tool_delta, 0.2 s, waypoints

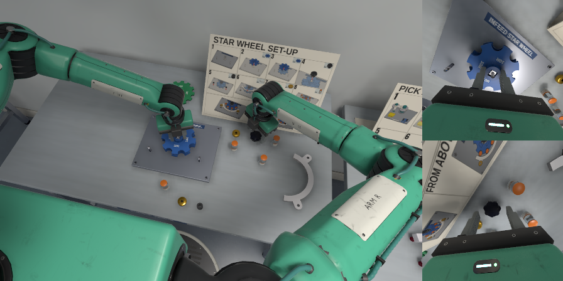R 169 778 451, 1 100 0, 57 0 -82, 62. L -111 769 430, -1 100 1, 98 0 21, 33. Base. Camera 825, 1 88 47, 100 -1 0

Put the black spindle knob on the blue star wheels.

R501500520500500500500 L499500502500500500467 B500500500
